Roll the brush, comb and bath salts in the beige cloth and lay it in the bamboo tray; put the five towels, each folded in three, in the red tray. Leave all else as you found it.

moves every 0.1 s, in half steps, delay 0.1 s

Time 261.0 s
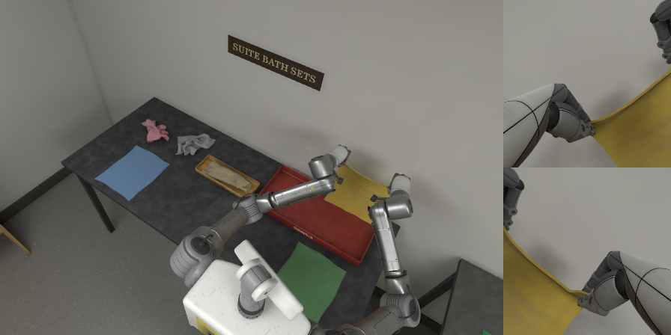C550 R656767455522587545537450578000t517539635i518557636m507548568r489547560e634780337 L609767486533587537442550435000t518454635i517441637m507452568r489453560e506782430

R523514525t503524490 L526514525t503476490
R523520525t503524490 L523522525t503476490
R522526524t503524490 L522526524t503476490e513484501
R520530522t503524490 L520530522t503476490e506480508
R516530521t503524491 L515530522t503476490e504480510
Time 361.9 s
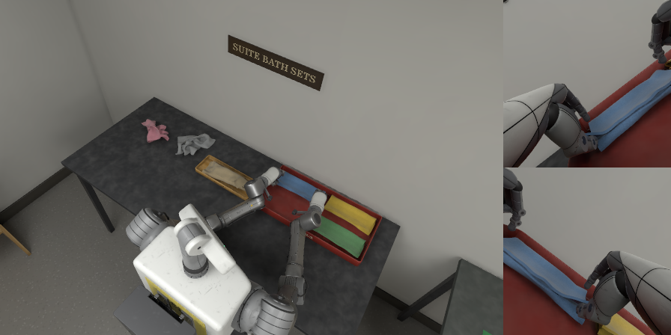C550 R597846490525581553534441573017t515527634i517574636m507547579r489543571e550818362 L551846521539581545447559439017t515473634i517426636m507453580r489456571e453820425

R491490486 L491490486
R490490485 L490490485
R490490482 L487490482
R487488479 L485490481
R484484476 L484484476
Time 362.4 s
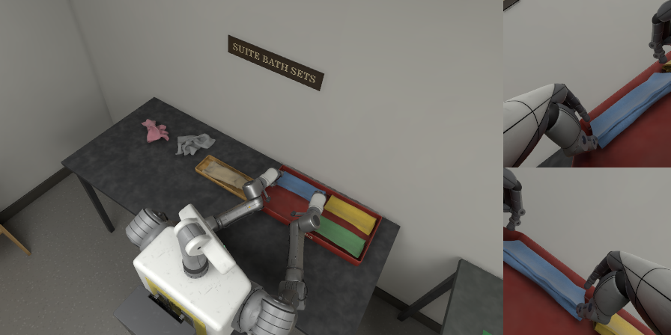C550 R595844487525581553534441573017t515528634i517574636m507547580r489543571e551821358 L548844517539581545447559439016t515472634i517426635m507453580r489456571e449822424

R481480474 L484482473
R482480472 L482478472e469506504
R482476472e516506474 L481476474e462502514
R484476476e531500474 L482476475e461498521
R484476479e538496475 L485476478e462494525
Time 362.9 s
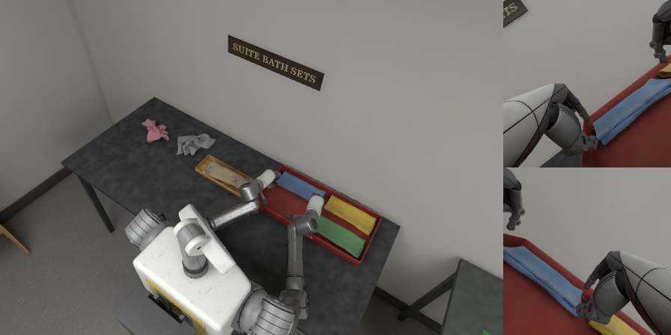C550 R591839480525581553534441573017t515528634i517574636m507547580r489543571e553824350 L544839511539581545447559439016t515472634i517426635m507453580r489456571e441825423

R490482485e529494484 L490484485e474494522
Re517496494 L494492492e489494514
R497496497
hold
hold
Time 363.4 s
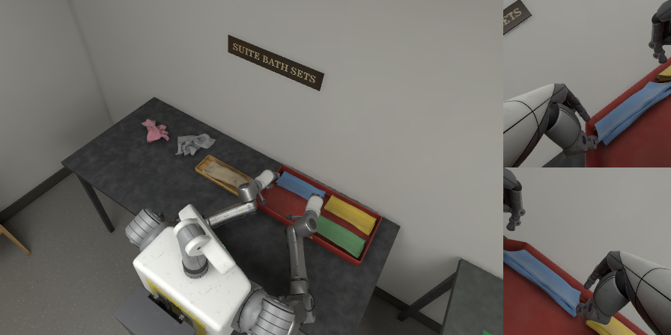C550 R589836478525581553534441573017t515528634i517574636m507547580r489543571e558823346 L542836508539581545447559439016t515472634i517426635m507453580r489456571e435824427

hold
R500498497
R501498499 L500496497
R501498499
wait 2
L497496497t500501500i500499500
R500492494t499496500i499504500 L498492496501502501500t500502500i500498500
